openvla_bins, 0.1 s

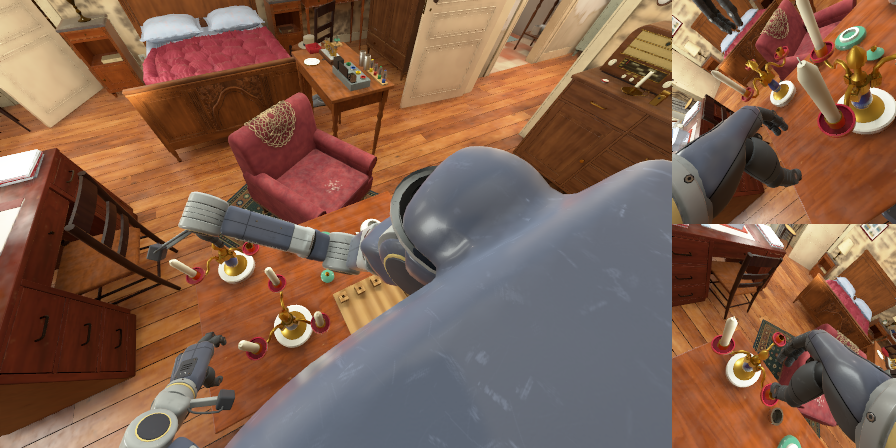R -334 41 614, -1 54 84, -75 -56 35, 34, tips 15 22 124, 24 71 125, 6 71 125, -10 40 66, -21 39 60. L -297 347 569, 0 54 84, 25 82 -52, 65, tips 15 -6 124, 24 -87 126, 6 -87 125, -10 -40 66, -22 -39 60. Base. Head -45 57. Camera 871, 0 -54 -84

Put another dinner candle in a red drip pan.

146 125 133 128 133 135 90 128 128 128 128 128 128 128 128 128 128 128 128 128 128 128 128 128 128 128 128 128 174 128 128 128 128 128 128 128 128 128 128 128 128 128 128 128 128 128 128 128 128
